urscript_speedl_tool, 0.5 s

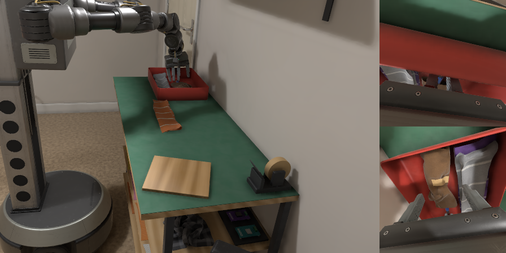R -13 506 1596, 19 96 22, -94 24 -24, 85. L -30 588 1807, 10 92 -38, 97 0 24, 16. Base. Camera 608, 4 44 90, 100 -8 0

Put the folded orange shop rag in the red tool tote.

speedl(in_tool([0.000, 0.000, 0.000, 0.00, 0.00, 0.00]), a=5) # right
rq_move(58) # right
speedl(in_tool([-0.011, 0.001, 0.004, 0.00, 0.00, 0.00]), a=5) # left
rq_move(233) # left
set_base([0.000, 0.000, 0.000])
